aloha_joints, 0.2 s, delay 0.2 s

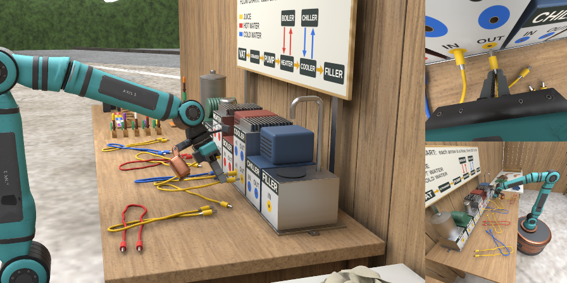R joints 2 -6 118 -20 46 -169, 657 -80 59, 39 -26 -88, -9 -96 25, 8. Base. Camera 173 -1426 536, 31 92 -24, 95 -32 -1
[0.042, -0.107, 2.051, -0.349, 0.803, -2.948, 0.07, 0.000, 0.000, 0.000]

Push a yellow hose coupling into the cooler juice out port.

[0.043, -0.091, 2.041, -0.354, 0.778, -2.945, 0.00, 0.000, 0.000, 0.000]
